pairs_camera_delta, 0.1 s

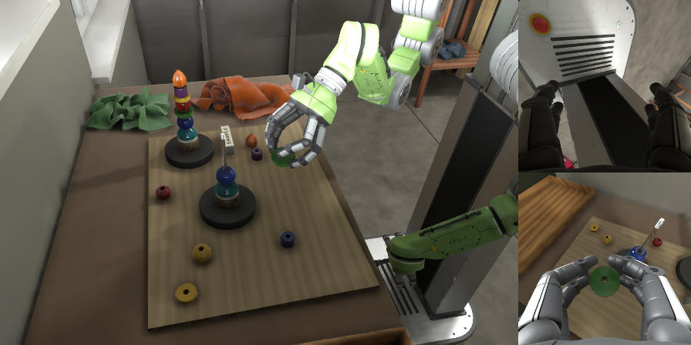R 41 -42 779, -58 81 10, -62 -52 58, 12, tips 18 -16 144, 18 12 142, -18 29 147, -18 -30 146. L 419 265 1185, 24 28 93, -18 -93 33, 126, tips 18 74 147, 18 -74 147, -18 -74 147, -18 74 147. Base. Camera 1489, 0 -75 -66

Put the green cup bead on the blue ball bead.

R: position x=-34 y=-35 z=-23 rotation rx=-1.7 ry=-0.4 rz=+2.7 grip=-1 thumb thumb_x=+0 thumb_y=+0 thumb_z=+0 index index_x=+0 index_y=+0 index_z=+0 middle middle_x=+0 middle_y=-18 middle_z=-5 ring ring_x=+0 ring_y=+18 ring_z=-4 | L: position x=+0 y=+0 z=+0 | base forward=+0 left=+0 turn_left=+0.0
